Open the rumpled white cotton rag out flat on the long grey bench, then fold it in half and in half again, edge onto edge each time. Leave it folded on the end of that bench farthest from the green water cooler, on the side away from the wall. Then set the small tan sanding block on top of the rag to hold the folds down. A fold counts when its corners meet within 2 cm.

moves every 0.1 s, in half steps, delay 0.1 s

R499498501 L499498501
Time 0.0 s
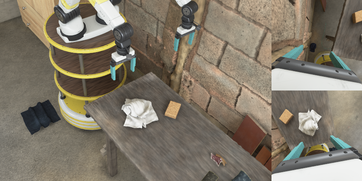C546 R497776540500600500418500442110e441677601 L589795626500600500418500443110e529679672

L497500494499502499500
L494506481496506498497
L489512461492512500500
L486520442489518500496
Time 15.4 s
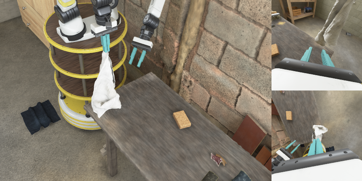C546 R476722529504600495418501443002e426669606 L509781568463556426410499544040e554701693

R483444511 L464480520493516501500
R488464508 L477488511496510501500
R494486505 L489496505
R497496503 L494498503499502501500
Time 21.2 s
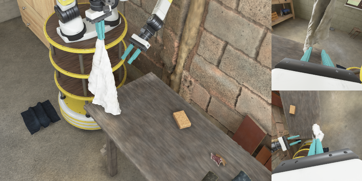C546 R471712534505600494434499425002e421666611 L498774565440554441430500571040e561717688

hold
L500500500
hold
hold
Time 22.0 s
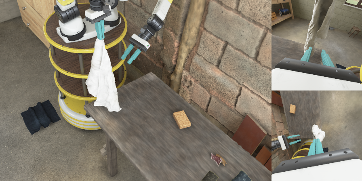C546 R471713533504600495431499428002e422666610 L499774565440554441430501571040e562717688

hold
hold
hold
hold
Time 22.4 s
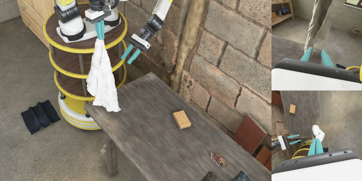C546 R471713533504600495431499428002e422666610 L499774565440554441430501571040e562717688

hold
hold
hold
hold
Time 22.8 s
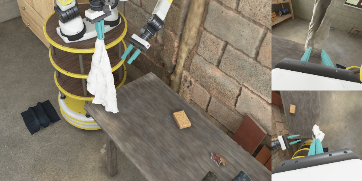C546 R471713533504600495431499428002e422666610 L499774565440554441430501571040e562717688

hold
hold
hold
hold
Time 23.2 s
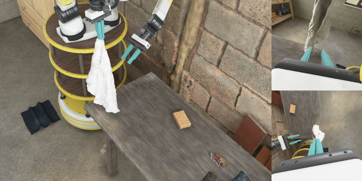C546 R471713533504600495431499428002e422666610 L499774565440554441430501571040e562717688

hold
hold
hold
hold
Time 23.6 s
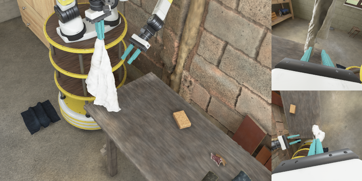C546 R471713533504600495431499428002e422666610 L499774565440554441430501571040e562717688

hold
hold
hold
hold
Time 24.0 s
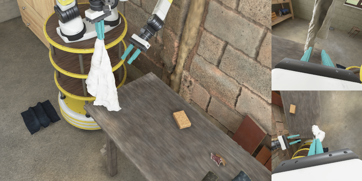C546 R471713533504600495431499428002e422666610 L499774565440554441430501571040e562717688

hold
hold
hold
hold
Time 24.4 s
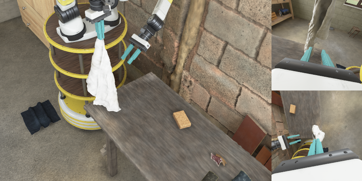C546 R471713533504600495431499428002e422666610 L499774565440554441430501571040e562717688

hold
hold
hold
hold
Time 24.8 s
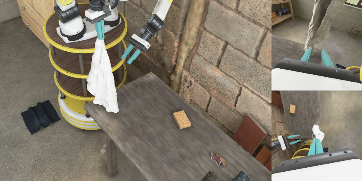C546 R471713533504600495431499428002e422666610 L499774565440554441430501571040e562717688

hold
hold
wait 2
Le495488494
Le488472493
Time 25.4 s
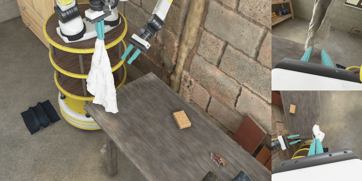C546 R471713533504600495431499428002e422666610 L499774565440554441430501571040e561716688

Le483462491
Le482462489
Le481464488
Le481466488
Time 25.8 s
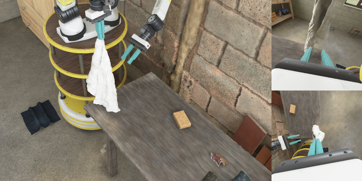C546 R471713533504600494431499428002e422666610 L499774565440554441430501571040e557708687

hold
hold
R499498501
hold
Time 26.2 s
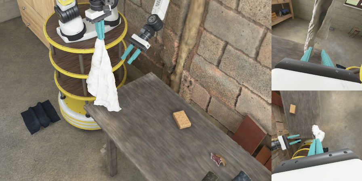C546 R471713533504600495431499427002e422666610 L499774565440554441430501571040e555705686

hold
hold
hold
hold
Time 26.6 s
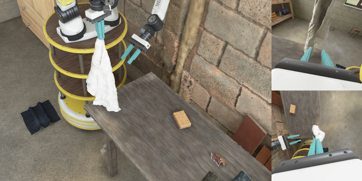C546 R471713533504600495431499427002e422666610 L499774565440554441430501571040e555705686

hold
hold
hold
hold
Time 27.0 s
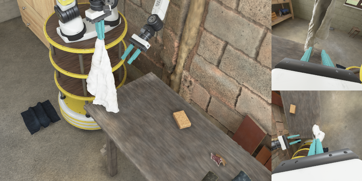C546 R471713533504600495431499427002e422666610 L499774565440554441430501571040e555705686

R497498503500498500500 L496496498500504500500
R496498504500494500500 L493494496500508500500
R494496508500488500500 L489492491501514499500
R491494511499484501500 L485488487501520499500
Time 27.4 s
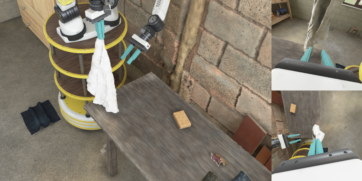C546 R471712534505600495435499424002e422666610 L498773564437555445434501575040e555706683

R490492512499478501500 L479486481500526500500
R491492514499474501500 L477484478500532500500
R490492515499474501500 L475482477501534499500
R487492515499474501500 L475480477501534499500
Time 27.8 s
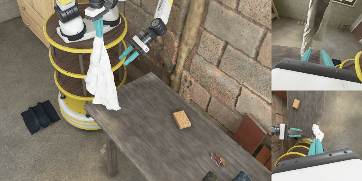C546 R469711537504600494449497414002e419664613 L493770559426555461453500588040e555711670

R487492515499474501500 L475480477500534500500
R490492515500474503500 L477482478500532500500
R491492514501476501500 L479486481500528500500
R493494512500480500500 L482488484500522500500
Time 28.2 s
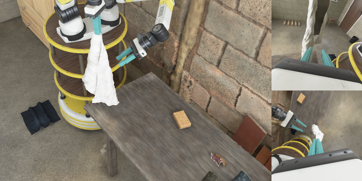C546 R467709539504600495467496406002e417663615 L489766554419555480476500597040e550717654

R494496508500488500500 L488492490501516499500
R497496506499492501500 L492494494500510497500
R498498504 L496496498
R498498504
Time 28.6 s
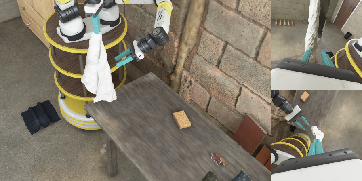C546 R466709540504600494474496404002e416663616 L487765552418556487485500599040e547718648

L500498503499500501500
hold
hold
hold
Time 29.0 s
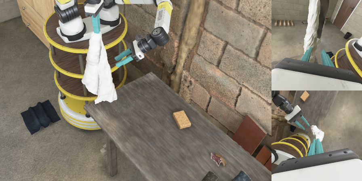C546 R466709540504600494474496404002e416663616 L487765552418556487485500599040e547719648

hold
L499498501
hold
hold
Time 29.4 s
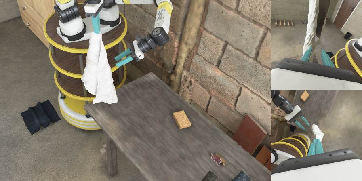C546 R466709540504600494474496404002e416663616 L487765551418556487485500599040e547719648

hold
hold
hold
hold
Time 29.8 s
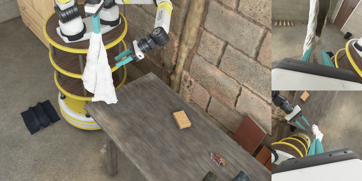C546 R466709540504600494474496404002e416663616 L487765551418556487485500599040e547719648

hold
hold
hold
hold
